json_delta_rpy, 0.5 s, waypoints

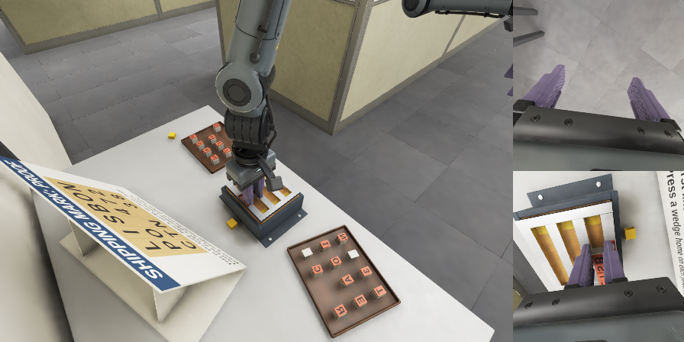R 68 -620 88, 0 0 -100, -34 -94 0, 19. L 532 -57 217, 0 0 -100, 0 100 0, 94. Camera 257 -915 561, -34 57 -74, 87 50 -2

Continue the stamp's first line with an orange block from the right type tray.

{"right": {"position": {"x": -0.5, "y": -0.3, "z": -2.1}, "grip": 0.36}, "left": {"position": {"x": 0.0, "y": 0.2, "z": 0.2}}}
